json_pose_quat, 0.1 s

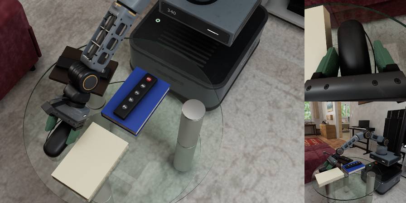R 793 -65 34, 73 0 -68, 0 -100 0, 68. Camera 1111 434 1187, -42 -25 -87, -54 84 2
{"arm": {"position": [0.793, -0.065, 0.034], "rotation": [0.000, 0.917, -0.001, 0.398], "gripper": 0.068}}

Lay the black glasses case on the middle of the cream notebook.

{"arm": {"position": [0.793, -0.064, 0.048], "gripper": 0.058}}
